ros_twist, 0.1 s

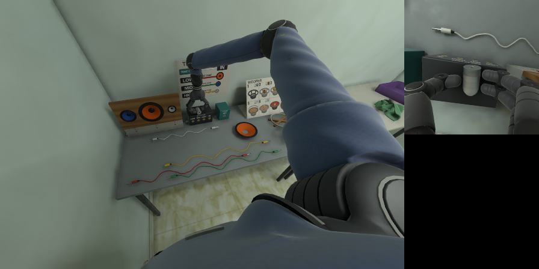R 896 -357 114, -4 1 -100, 7 100 1, 39, tips 0 -32 159, 15 29 160, -15 30 160. Base. Head -25 48. Camera 130 -40 765, 61 -28 -74, -42 -91 0

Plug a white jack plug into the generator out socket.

twist: {linear: {x: 0.000, y: 0.000, z: 0.000}, angular: {x: 0.00, y: 0.00, z: 0.00}}
gripper: {position: 0.027}
thumb: {thumb_x: 0.000, thumb_y: -0.020, thumb_z: 0.001}
index: {index_x: 0.000, index_y: 0.027, index_z: 0.001}
middle: {middle_x: 0.000, middle_y: 0.027, middle_z: 0.001}
cmd_vel: {linear: {x: 0.000, y: 0.000}, angular: {z: 0.00}}
head: {pan: 0.00, tilt: 0.00}
